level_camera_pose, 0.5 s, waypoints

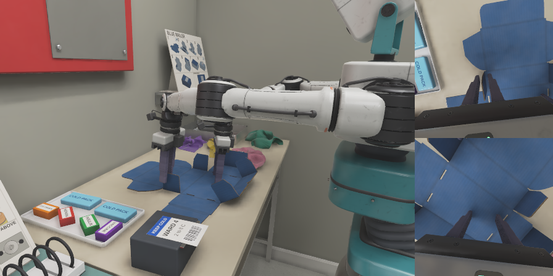R 49 413 953, -7 100 0, -5 0 100, 70. L -131 379 856, -10 99 4, 41 0 91, 24. Base. Camera 429, 1 27 96, 100 -3 0
R512603488493600500495500600070 L467595464490599504541500591024 B500500500

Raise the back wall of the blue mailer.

R513606488493600500494500600070 L467595464491599505541500591012 B500500501
